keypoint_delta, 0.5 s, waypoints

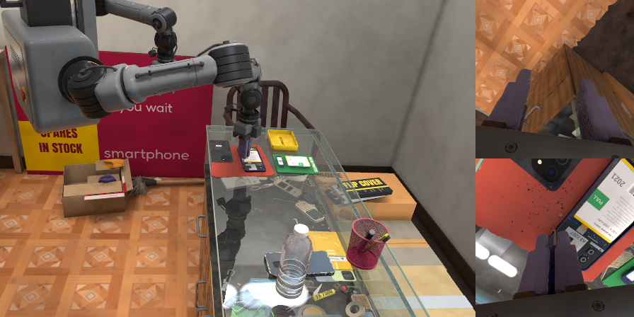R 87 704 1259, 0 100 0, 55 0 84, 9. L -235 662 1649, 0 100 0, 83 0 56, 50. Base. Camera 1723, 5 50 87, 100 -9 0

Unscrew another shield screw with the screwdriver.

R501487501506501507496501492 L500500500 B500500500
